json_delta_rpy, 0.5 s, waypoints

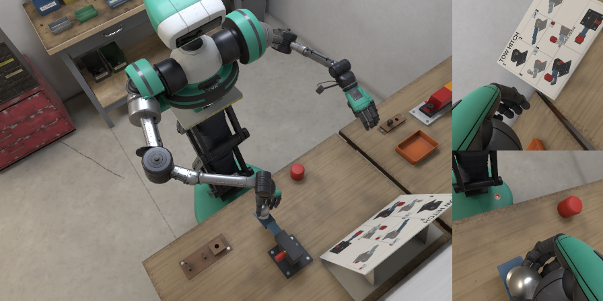R 484 -73 996, 25 -37 -90, -50 74 -44, 41, tips 17 18 124, 21 73 125, 4 75 125, -13 69 122, -28 72 110. L 439 441 1061, 37 19 -91, -90 30 -31, 75, tips 15 -2 124, 21 -91 125, 4 -92 125, -12 -92 122, -27 -90 109. Base. Camera 923 -332 2166, -52 21 -83, 53 84 -13

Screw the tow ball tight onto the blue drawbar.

{"right": {"position": {"x": 4.3, "y": 3.8, "z": -0.6}, "rotation": {"roll": 0.3, "pitch": -0.4, "yaw": -56.1}, "grip": 0.46, "thumb": {"thumb_x": 0.0, "thumb_y": -1.2, "thumb_z": 0.0}, "index": {"index_x": -0.3, "index_y": 2.1, "index_z": 0.0}, "middle": {"middle_x": -0.1, "middle_y": 2.1, "middle_z": -0.1}, "ring": {"ring_x": 0.0, "ring_y": 2.0, "ring_z": 0.0}, "little": {"little_x": 0.0, "little_y": 2.0, "little_z": 0.0}}, "left": {"position": {"x": 0.3, "y": 0.6, "z": -0.4}, "index": {"index_x": 0.0, "index_y": -0.1, "index_z": 0.0}, "middle": {"middle_x": 0.0, "middle_y": 0.2, "middle_z": 0.0}, "ring": {"ring_x": 0.0, "ring_y": 0.2, "ring_z": 0.0}, "little": {"little_x": -0.3, "little_y": -4.0, "little_z": -1.7}}, "base": {"forward": 0.1, "left": 0.1, "turn_left": 0.0}}
